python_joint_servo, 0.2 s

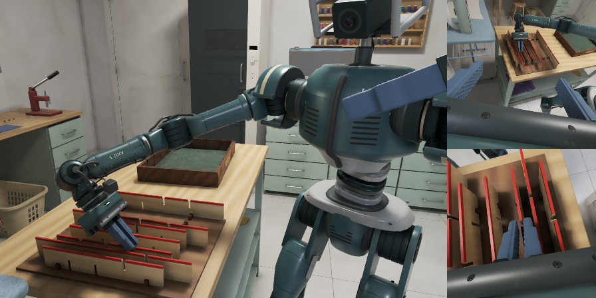R joints 65 39 -63 44 -75 102 -116, 516 -299 71, -32 56 -76, 87 50 1, 9. L joints 86 47 -42 75 -53 92 -43, 504 204 472, 6 -89 -46, -100 -7 0, 110. Torso joints 417. Base. Camera 837 310 523, -69 -65 -31, -69 72 0
right.servo_j([1.135, 0.672, -1.104, 0.764, -1.308, 1.775, -2.032])
right.gripper.move(0.009)
left.servo_j([1.498, 0.820, -0.730, 1.307, -0.932, 1.613, -0.745])
left.gripper.move(0.110)
torso.move(0.417)
base.move(0.000, 0.000, 0.000)

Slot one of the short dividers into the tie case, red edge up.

right.servo_j([1.125, 0.664, -1.111, 0.747, -1.321, 1.757, -2.052])
right.gripper.move(0.010)
left.servo_j([1.498, 0.820, -0.730, 1.306, -0.932, 1.614, -0.745])
